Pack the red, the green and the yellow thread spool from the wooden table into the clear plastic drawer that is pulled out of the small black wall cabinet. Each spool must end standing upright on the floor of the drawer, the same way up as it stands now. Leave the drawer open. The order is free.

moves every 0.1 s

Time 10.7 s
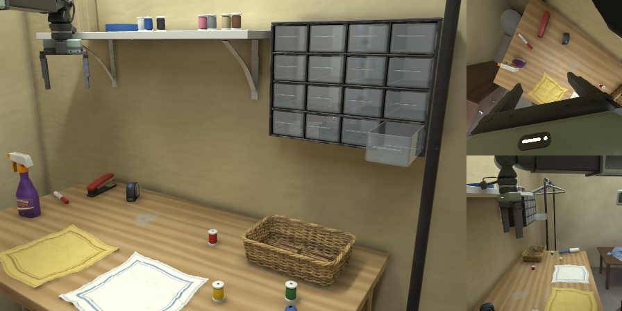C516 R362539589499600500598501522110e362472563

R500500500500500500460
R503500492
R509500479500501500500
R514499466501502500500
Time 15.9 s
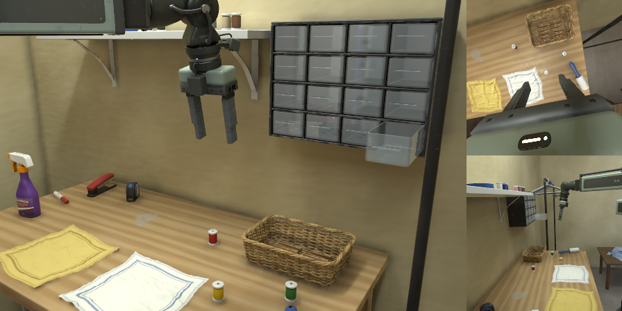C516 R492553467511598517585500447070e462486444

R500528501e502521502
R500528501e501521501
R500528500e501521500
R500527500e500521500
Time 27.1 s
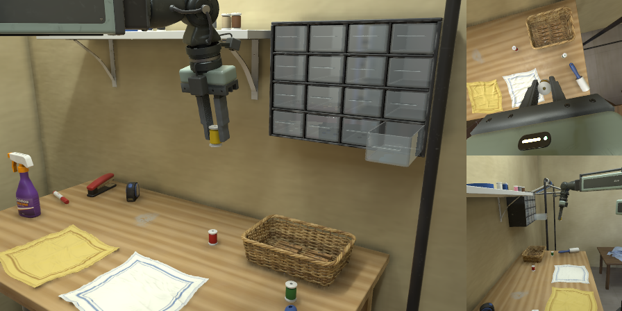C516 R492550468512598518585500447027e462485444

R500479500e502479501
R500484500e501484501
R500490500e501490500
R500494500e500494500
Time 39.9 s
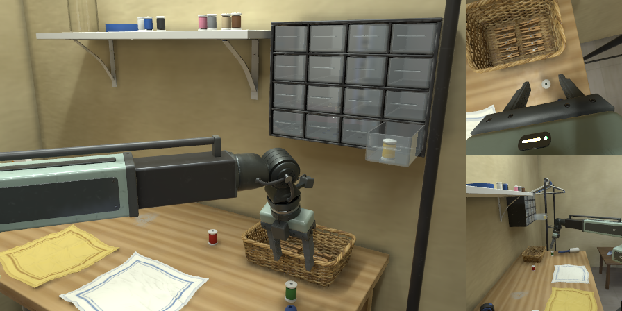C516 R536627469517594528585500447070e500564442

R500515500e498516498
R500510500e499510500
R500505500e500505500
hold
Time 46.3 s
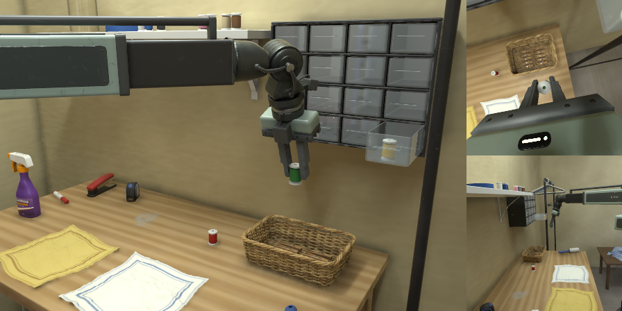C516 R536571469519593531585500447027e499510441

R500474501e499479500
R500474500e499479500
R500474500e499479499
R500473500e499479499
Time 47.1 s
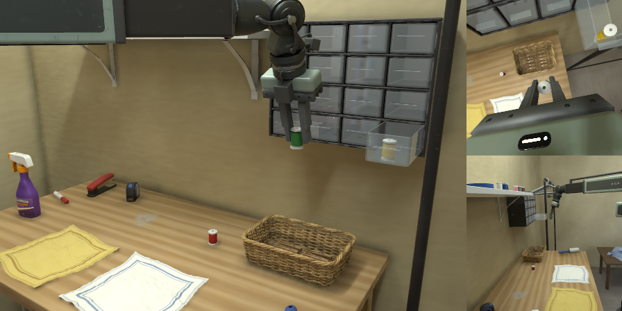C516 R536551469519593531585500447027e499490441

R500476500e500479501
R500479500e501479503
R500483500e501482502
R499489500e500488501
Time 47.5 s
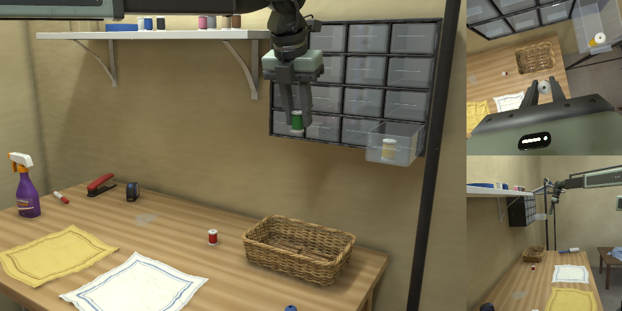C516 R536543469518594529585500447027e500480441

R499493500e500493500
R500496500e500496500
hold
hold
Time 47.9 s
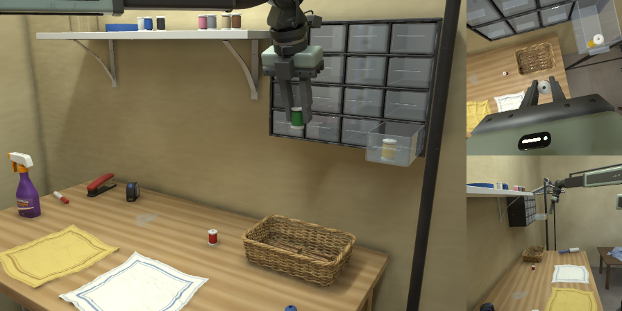C516 R536541469518594529585500447027e500478441

R515500501
R531500502
R543500502
R550500502
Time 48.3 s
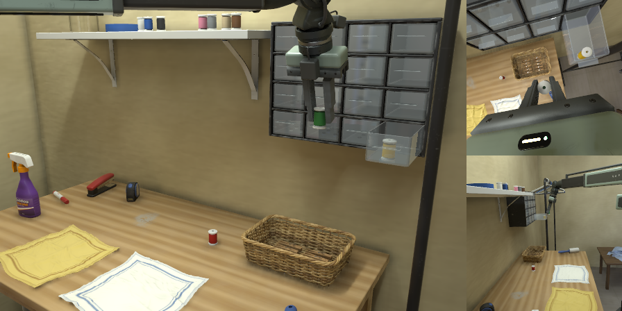C516 R550542470517594529585501447027e512479442

R552499503
R553500504
R553500505
R551500505
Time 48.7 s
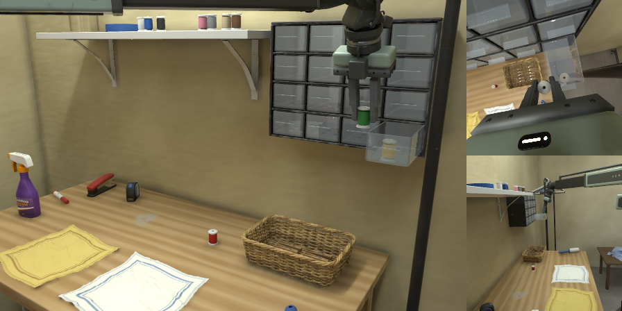C516 R574542472517594529585501447027e535479445

R545499504
R536499503
R523499501
R513500500
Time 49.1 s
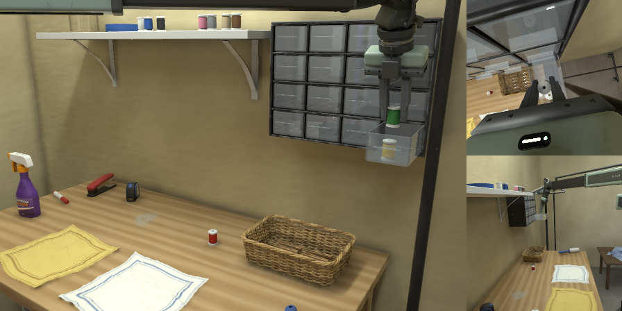C516 R588542474518594529585501447027e551478447

R506500500
hold
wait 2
R499502500
R500508500e500508501
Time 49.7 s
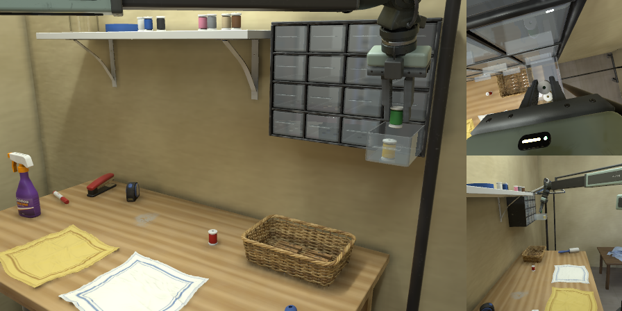C516 R588542474518594529585500447027e552479447

R500516500e501516502
R500523500e501520503
R500527500e502522504
R500527500500500500500e502522503
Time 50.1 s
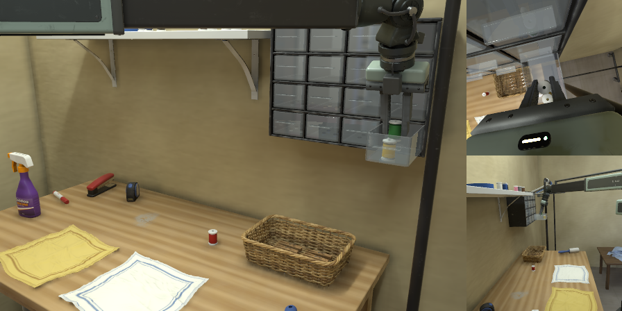C516 R588551474518594528585500447027e552487448

R500524500e500521501
R500517501e498518498
hold
hold
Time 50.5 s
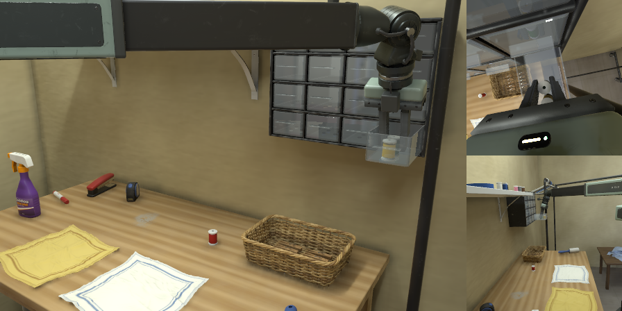C516 R589558474518594529585500447027e552495448

R500499499500500500510
R500500499500500500508
R500500500
hold
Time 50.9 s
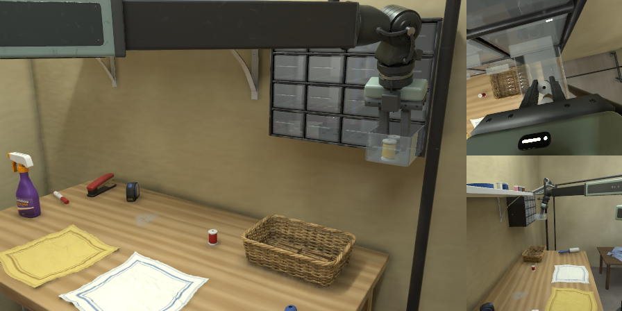C516 R589558474518594529585500447027e552495447

hold
hold
hold
hold
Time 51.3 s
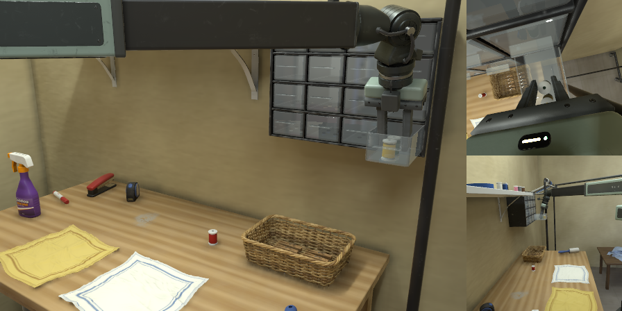C516 R589558474518594529585500447035e552495447

R500499500
R500494500e499495500
R500486500e499486500
R500479500e499481499
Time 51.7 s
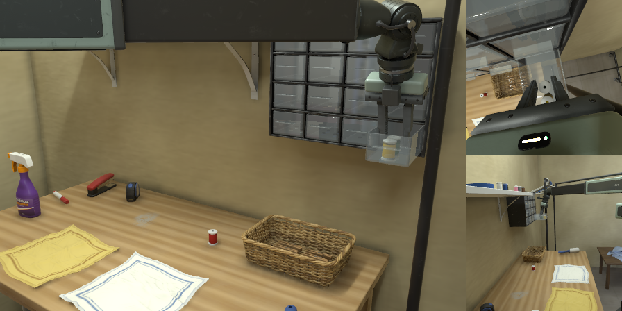C516 R589553474518594529585500447035e552492447

R500475500e498478499
R500476500e498478499
R499480500e500480501
R499488500e500487501
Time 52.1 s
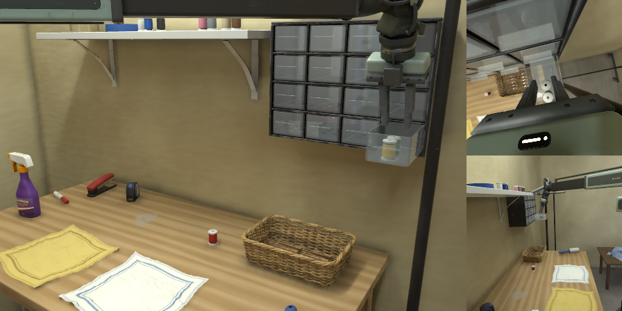C516 R588544474518594529585500447035e552482447

R500496500
hold
hold
hold
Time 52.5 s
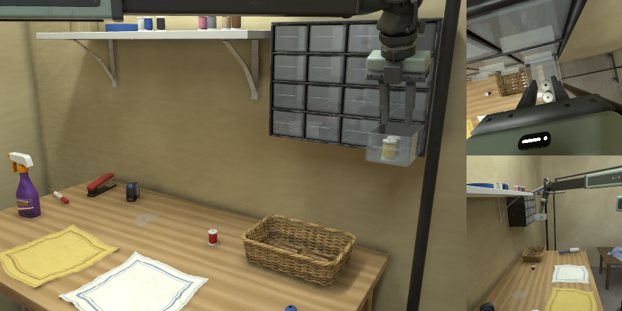C516 R588544474518594529585500447035e552481447

R488499510501500499500
R475498520501500499535
R464497527502500499500
R459497531503500498500
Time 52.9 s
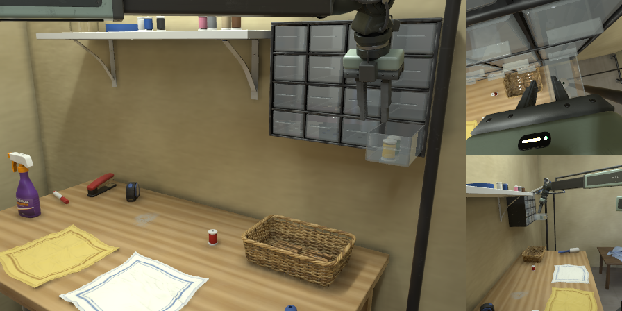C516 R576543483520593531585500447049e542481452

R456497531503500498500
R455496530503500498500
R454496529504500498500
R453496527504500498500
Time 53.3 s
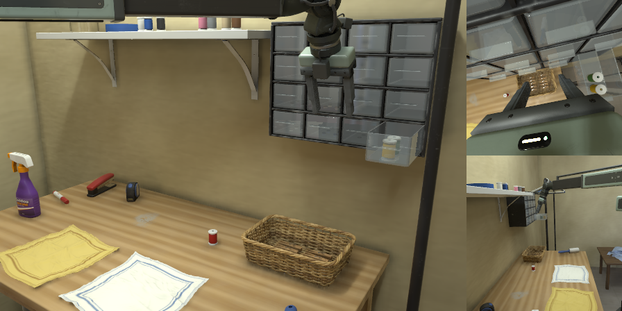C516 R556541495523590536585500447070e520481461

R452496525504500498500
R451496524504499498500
R451496521504499498500
R451496520504500498500
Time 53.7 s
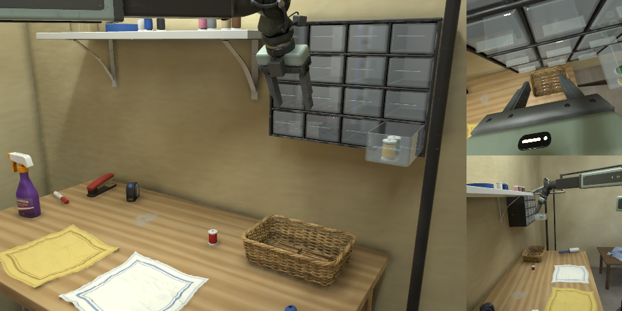C516 R534540505526587541585500447070e497481465

R450495518503500499500
R449495516503500498500
R449495514504500498500
R448494514504499498500
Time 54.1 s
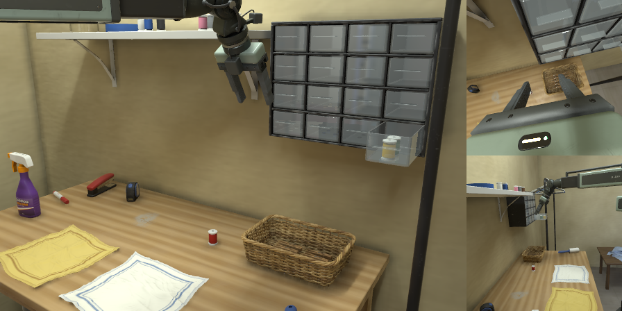C516 R511537512529584545584500446070e473481467

R450493518505499498500
R454492524505500497500
R461491533505500497500
R468491540506500497500
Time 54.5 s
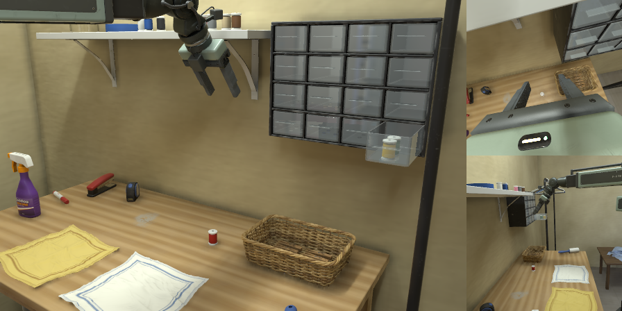C516 R491534524533579552584500446070e452481471

R476491538505499497500
R482492532504499498500
R488494522503500499500
R494496513503500499500
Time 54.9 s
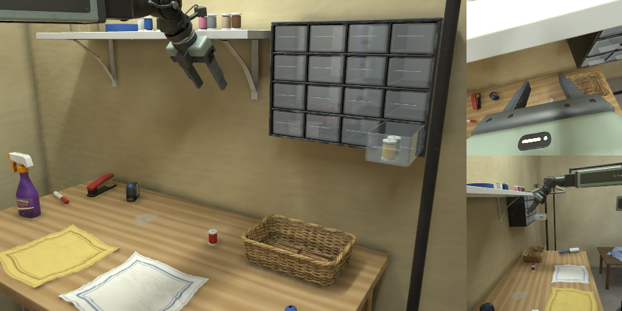C516 R484531536536575556584500446070e443481480

R497498505
hold
R500500500
hold
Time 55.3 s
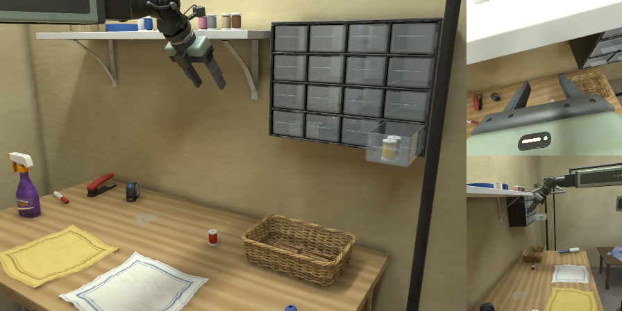C516 R483531537536574556584500447070e442481480

hold
R500501500
R500504500e500505500
R500508500e500508500
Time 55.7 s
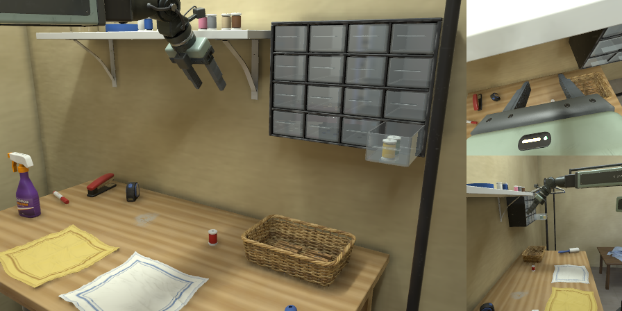C516 R483532537536574557585500447070e442482480

R500512500e500512500
R500515500e500515500
R500518500e500518500
R500521500e500520501
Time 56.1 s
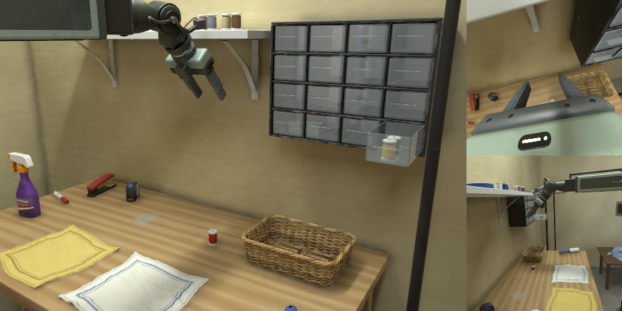C516 R483539537536574557585500447070e442488480

R500523500e501521501
R500526500e502522503
R500527500e502521503
R500527500e502521503
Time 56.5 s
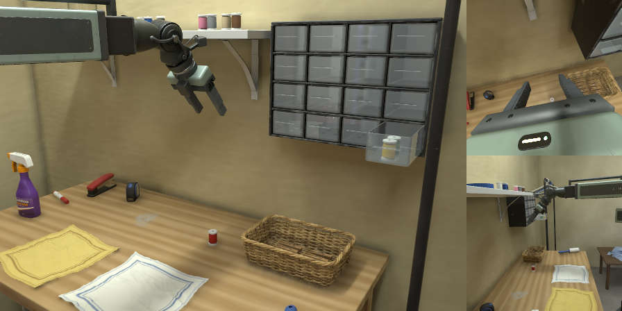C516 R484550537535575556585500447070e443498481

R500525500e501521501
R500525500e501521501
R500524500e500521501
R500525500e501521501
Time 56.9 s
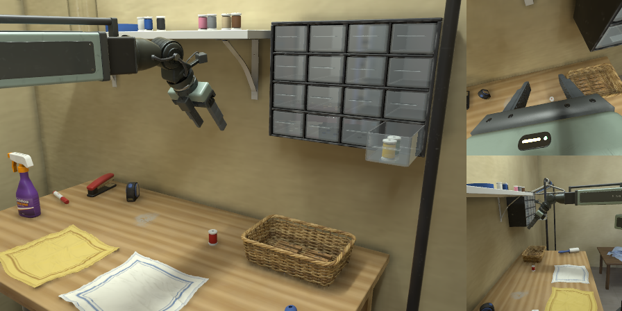C516 R484560537535576555585500447070e443508481

R500526500e501521501
R500525500e501521501
R500525500e500521501
R500525500e500521501
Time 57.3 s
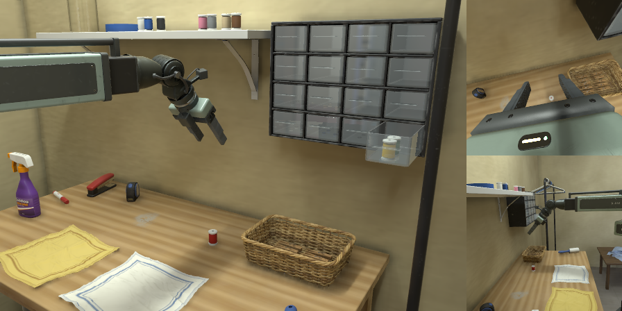C516 R484570537535576555585500447070e443518481

R500524500e500521500
R500524500e500521500
R500525500e500521501
R500526500e501521501
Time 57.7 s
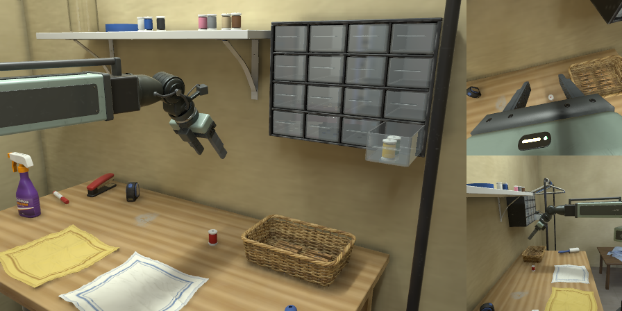C516 R484580537535576555585500447070e443528481

R500525500e500521501
R500525500e500521501
R500526500e500521501
R500525500e500521501
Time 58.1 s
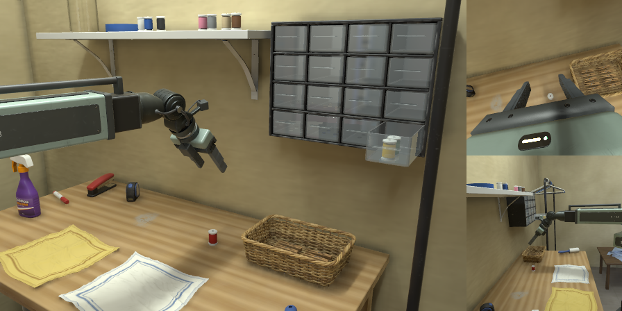C516 R484590537535576555585500447070e443538481

R500525500e500521500
R499525500e500521500
R500524500e500521500
R500525500e500521501
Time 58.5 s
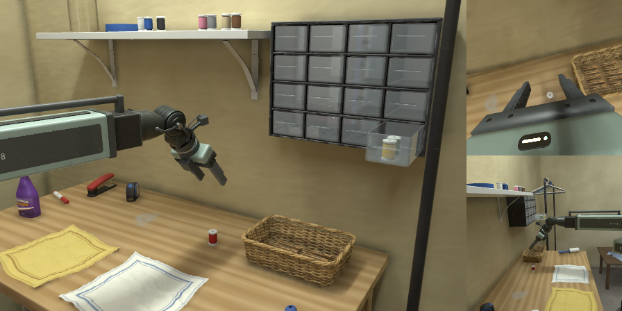C516 R484600537535576555585500447070e443548481

R500524500e500521500
R500524500e500521500
R500525500e501521501
R500525500e500521501
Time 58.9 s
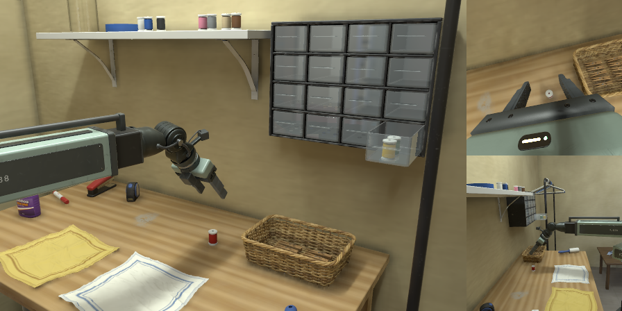C516 R484610537535576555585500447070e443558481

R500525500e501521501
R500525500e501521501
R500525500e500521501
R500524500e500521500
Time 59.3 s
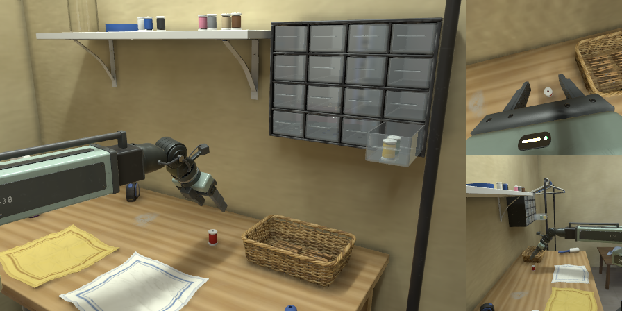C516 R484620537535576555585500447070e443568481

R500521500e499521498
R500517500e498520497
R500513500e499514498
R500508500e500508500
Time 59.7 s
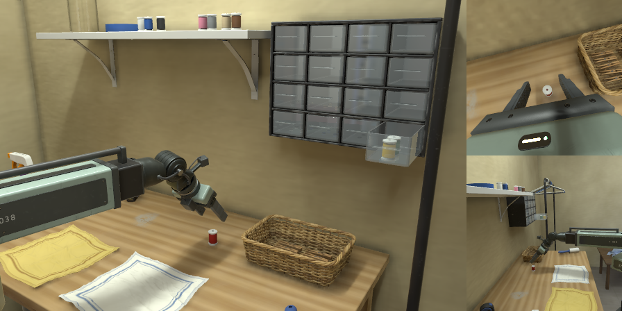C516 R484627537536574557585500447070e442577480

R500504500e500504500
hold
hold
R500500500
R500503500
